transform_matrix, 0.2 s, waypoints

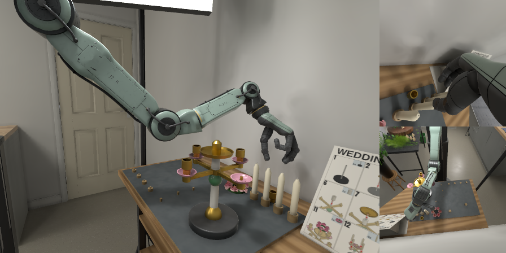R 736 -242 1045, -15 -11 -98, 63 -78 -1, 42, tips 19 26 148, 31 87 150, 8 87 150, -13 48 79. Base. Camera 79 -643 1277, 55 82 -18, 83 -55 3
matrix: 0.762 0.629 -0.154 0.736 0.620 -0.777 -0.107 -0.242 -0.187 -0.014 -0.982 1.045; gripper: 0.042; thumb: 0.019 0.026 0.148; index: 0.031 0.087 0.150; middle: 0.008 0.087 0.150; ring: -0.013 0.048 0.079
base: 0.000 0.000 0.000

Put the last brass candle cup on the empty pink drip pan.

matrix: 0.772 0.604 -0.199 0.752 0.587 -0.797 -0.144 -0.233 -0.245 -0.006 -0.969 1.012; thumb: 0.019 0.025 0.148; index: 0.031 0.087 0.149; middle: 0.008 0.087 0.149
